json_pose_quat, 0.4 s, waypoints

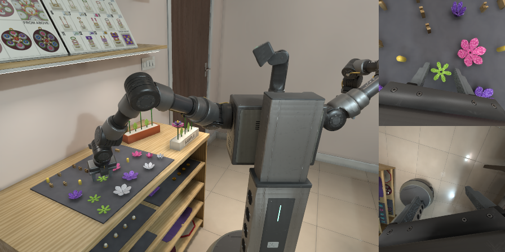R 361 -519 184, 0 0 -100, 0 -100 0, 110. L -9 751 22, 40 24 -88, 51 -86 0, 59. Base. Camera -932 370 654, 92 -1 -38, -1 -100 1
{"right": {"position": [0.361, -0.519, 0.184], "rotation": [0.000, 1.000, 0.000, 0.000], "gripper": 0.110}, "left": {"position": [-0.009, 0.751, 0.022], "rotation": [0.064, -0.935, -0.258, -0.233], "gripper": 0.059}, "base": [0.000, 0.000, 0.000]}

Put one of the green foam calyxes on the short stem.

{"right": {"position": [0.361, -0.520, 0.184]}, "left": {"rotation": [0.058, -0.936, -0.256, -0.234], "gripper": 0.055}}
